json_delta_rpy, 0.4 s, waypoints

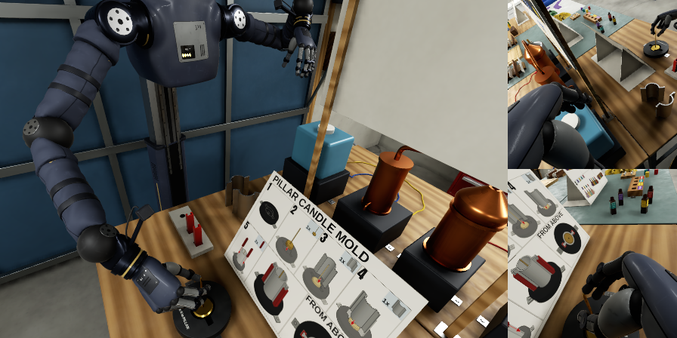R 588 -392 970, 21 70 -68, 96 -29 0, 21, tips 15 29 124, 24 64 125, 6 65 125, -10 40 65, -22 39 59. L 360 241 1295, -13 -22 -97, -87 50 0, 96, tips 15 12 123, 21 -106 124, 4 -106 125, -13 -107 122, -28 -104 102. Base. Camera 860 -591 1511, -50 66 -56, 77 64 7

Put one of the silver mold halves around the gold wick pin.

{"right": {"position": {"x": -3.4, "y": -8.3, "z": 25.1}, "grip": 0.21, "thumb": {"thumb_x": -0.1, "thumb_y": 0.0, "thumb_z": 0.0}, "index": {"index_x": -0.1, "index_y": -0.5, "index_z": -0.2}, "middle": {"middle_x": 0.0, "middle_y": -0.9, "middle_z": 0.1}, "ring": {"ring_x": 0.0, "ring_y": 0.1, "ring_z": 0.4}, "little": {"little_x": 0.3, "little_y": 0.0, "little_z": 0.2}}, "left": {"position": {"x": 0.1, "y": -0.2, "z": -0.1}, "rotation": {"roll": 0.3, "pitch": 0.1, "yaw": 0.2}}}
